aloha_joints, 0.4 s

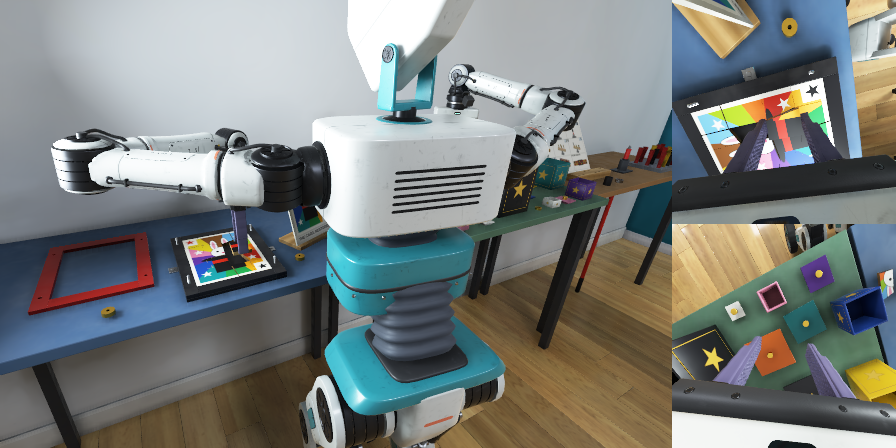R joints 123 64 -107 91 -75 103 -128, 450 -400 1028, 0 0 -100, 43 90 0, 74. L joints 100 74 -100 131 -88 87 -30, 333 289 882, -1 -1 -100, -100 -4 1, 57. Torso joints 313. Base. Camera -529 346 1323, 85 -31 -42, -33 -94 3
[1.746, 1.283, -1.752, 2.289, -1.532, 1.524, -0.527, 0.44, 2.154, 1.122, -1.875, 1.589, -1.315, 1.791, -2.242, 0.58, 0.313, 0.000, 0.000, 0.000]

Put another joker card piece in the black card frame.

[1.750, 1.299, -1.837, 2.275, -1.594, 1.469, -0.488, 0.40, 2.156, 1.122, -1.875, 1.590, -1.315, 1.793, -2.241, 0.58, 0.313, 0.000, 0.000, 0.000]
